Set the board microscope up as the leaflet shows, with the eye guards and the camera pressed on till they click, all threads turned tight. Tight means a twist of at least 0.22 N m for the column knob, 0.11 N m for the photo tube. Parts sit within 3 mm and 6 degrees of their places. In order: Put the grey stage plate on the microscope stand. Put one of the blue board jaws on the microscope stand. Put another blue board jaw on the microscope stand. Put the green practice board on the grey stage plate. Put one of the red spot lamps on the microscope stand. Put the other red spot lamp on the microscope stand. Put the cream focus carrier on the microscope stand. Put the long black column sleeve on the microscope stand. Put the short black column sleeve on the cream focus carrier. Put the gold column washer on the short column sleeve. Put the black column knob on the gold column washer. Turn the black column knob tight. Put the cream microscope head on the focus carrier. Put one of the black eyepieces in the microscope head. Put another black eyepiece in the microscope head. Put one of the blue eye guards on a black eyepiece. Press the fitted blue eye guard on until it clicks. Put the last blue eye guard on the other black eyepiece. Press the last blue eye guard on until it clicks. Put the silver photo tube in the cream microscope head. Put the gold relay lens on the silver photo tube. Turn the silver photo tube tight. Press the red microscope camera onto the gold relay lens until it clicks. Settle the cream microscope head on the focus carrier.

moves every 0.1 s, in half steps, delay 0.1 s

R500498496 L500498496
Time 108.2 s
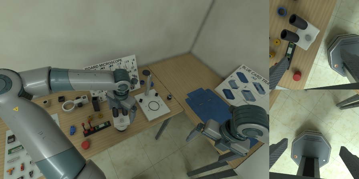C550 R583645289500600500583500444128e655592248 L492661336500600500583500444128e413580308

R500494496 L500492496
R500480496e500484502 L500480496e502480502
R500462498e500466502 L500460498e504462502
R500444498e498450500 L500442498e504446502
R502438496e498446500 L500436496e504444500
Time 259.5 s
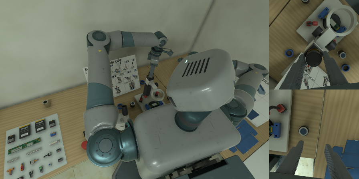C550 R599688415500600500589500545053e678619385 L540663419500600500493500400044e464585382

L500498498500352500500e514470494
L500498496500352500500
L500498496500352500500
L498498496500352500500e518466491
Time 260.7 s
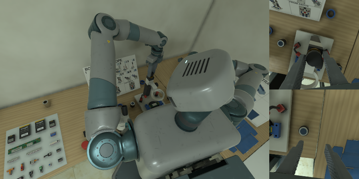C550 R599688415500600500589500545053e678619385 L540663420500600500557500582044e473566376

L500498496
hold
hold
L498498496500506500494
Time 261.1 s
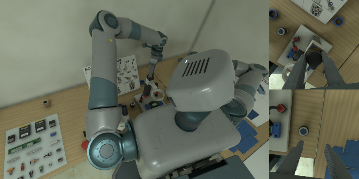C550 R599688415500600500589500545053e678619385 L540663420500600500534500594037e474564375

L498498496500542500500
L498498496500588500500e484530512
L498498496500622500500
L498498496500636500500
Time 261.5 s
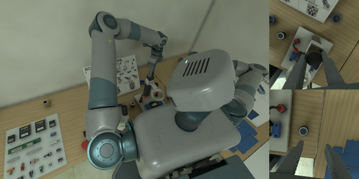C550 R599688415500600500589500545053e678619385 L540663420500600500561500580037e472567376

L498498496500640500500e478546517
L498498496500640500500
L498498496500642500500e486542514
L500498496500642500500
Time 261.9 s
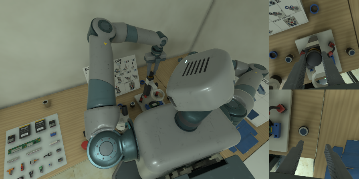C550 R599688415500600500589500545053e678619385 L540663420500600500598500520037e469572378

L500498496500642500500e488542512
L500498496500640500500
L500498496500640500500e494536510
L498498496498640500500
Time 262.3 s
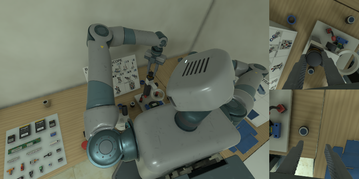C550 R599688415500600500589500545053e678619385 L540663420500600501581501441037e466579380

L498498496498642500500e496532508
L500498496500642500500
L500498496500642500500e498530508
L500498496500640500500
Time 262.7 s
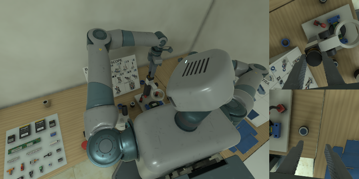C550 R599688415500600500589500545053e678619385 L540663420500600500511500401037e464584381

L500498496500640500500e502528508
L500498496500642500500
L498498496500642500500e500526506
L498498496500642500500
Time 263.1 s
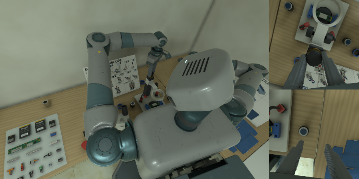C550 R599688415500600500589500545053e678619385 L540663420500600500434500425037e463589382

L498500496500642500500e504522506
L498500496500642500500
L498500496500640500500
L498500496500640502500e504520504
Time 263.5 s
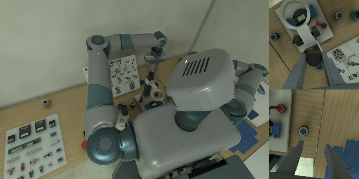C550 R599688415500600500589500545053e678619385 L540663420500600500400500509037e463594383

L498500496500640502500
L498500496500636502500
L498500496500600500500
L498498496500556500500
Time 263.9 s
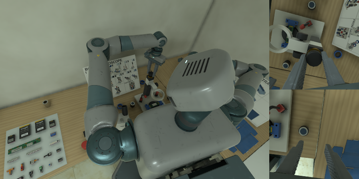C550 R599688415500600500589500545053e678619385 L540663420500600500431500572037e463596384

hold
hold
hold
hold
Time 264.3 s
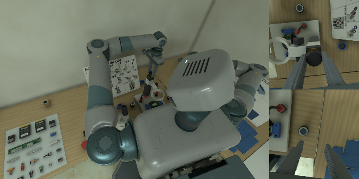C550 R599688415500600500589500545053e678619385 L540663420500600500450500587037e462597384

L498498496500500500510
L498498496500500500507
hold
hold
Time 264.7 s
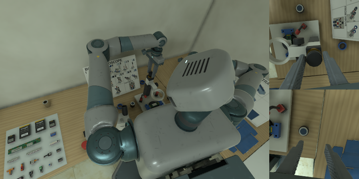C550 R599688415500600500589500545053e678619385 L540663420500600500450500587044e462597384

L500498498500478500500e506490500
L500498498500434500500
L500498498502392500500
L498498496502368500500
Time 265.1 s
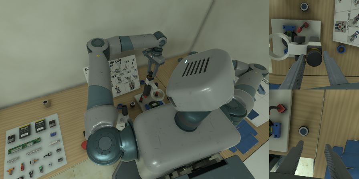C550 R599688415500600500589500545053e678619385 L540663420500600500433500574044e463596384

L498498496500360500500e508484500
L498498498500358500500
L498498498500358500500
L498498496500358500500e506482498
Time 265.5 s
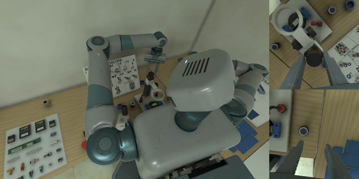C550 R599688415500600500589500545053e678619385 L540663420500600500400500502044e463593383

L498498496500356500500
L498498496500356500500e506476496
L500498496500356500500
L498496498500358500500
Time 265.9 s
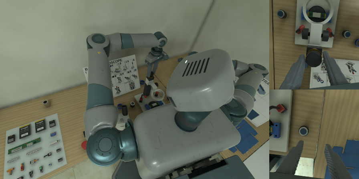C550 R599688415500600500589500545053e678619385 L540663419500600500432500427044e463590383

L500498498500358500500e510476496
L498498498500356500500
L498498498500356500500
L498498496500356500500e512474496
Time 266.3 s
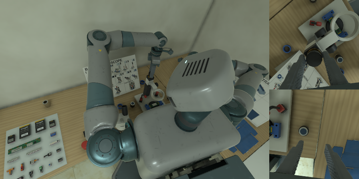C550 R599688415500600500589500545053e678619385 L540663420500600500510500400044e464585382

L500498496500354500500
L500496496500352500500e516466494
L500498496500350500500
L498498498500350500500e518464491
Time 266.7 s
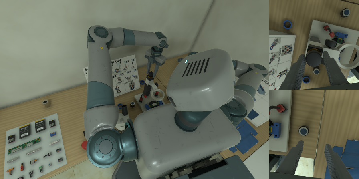C550 R599688415500600500589500545053e678619385 L540663420500600500582500443044e466580381

L498498498500350500500
L498496498502350500500
L498498496502348500500e524464489
L498498496500348500500
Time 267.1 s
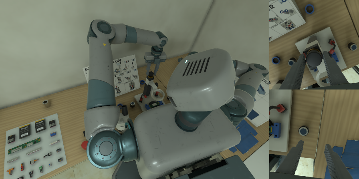C550 R599688415500600500589500545053e678619385 L540663420500600500596500527044e468574379

L498498498500350500500e530458485
L500496498500350498500
L498496498502352500500
L498498496502386500500e528468487
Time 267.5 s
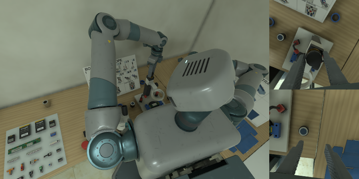C550 R599688415500600500589500545053e678619385 L540663420500600500540500592044e473566376

L498498496500434500488
hold
L498498496500492500500
hold
